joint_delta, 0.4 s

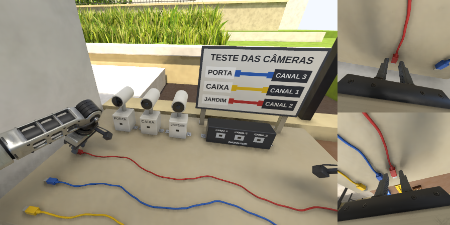R joints 31 74 -36 105 -123 103 -58, 369 -486 30, -7 -38 -92, 98 -18 0, 28. L joints 65 45 -68 79 -137 101 -73, 535 395 31, 10 50 -86, -98 18 0, 28. Torso joints 384. Base. Camera 130 7 442, 86 6 -50, 8 -100 0

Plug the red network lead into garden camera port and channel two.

R489495492491489481503500 L488498494495495482503500 B500500500
